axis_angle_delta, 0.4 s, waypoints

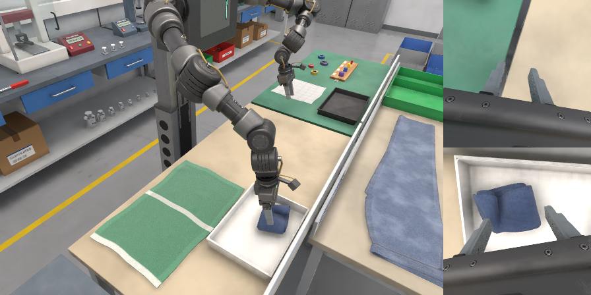R 650 -422 932, 23 6 -97, 28 -96 1, 88. L 406 288 975, 34 3 -94, 9 -100 0, 40. Base. Camera 848 -1076 1692, -42 67 -61, 84 55 3

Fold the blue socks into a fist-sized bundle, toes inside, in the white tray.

right position: 0.7 -0.2 -4.0; rotation: 0.71 0.03 0.70 0.7; gripper: 9.2
left position: 0.0 0.0 0.0; rotation: -0.84 0.53 0.12 0.1
base: 0.0 0.0 0.0
